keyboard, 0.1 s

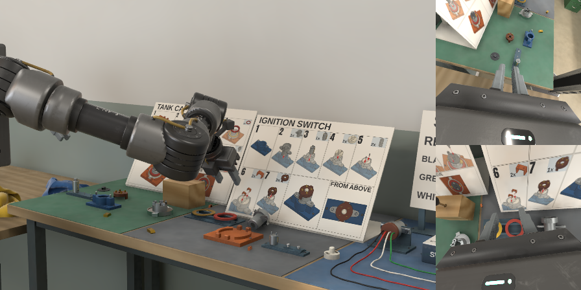R 29 378 1771, 35 72 61, 87 0 -50, 43. L -492 321 2148, 63 64 -43, -56 0 -83, 16. Base. Camera 491, 0 16 99, 100 -1 0

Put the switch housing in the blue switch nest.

R> d8 s6 k3 j2 z17
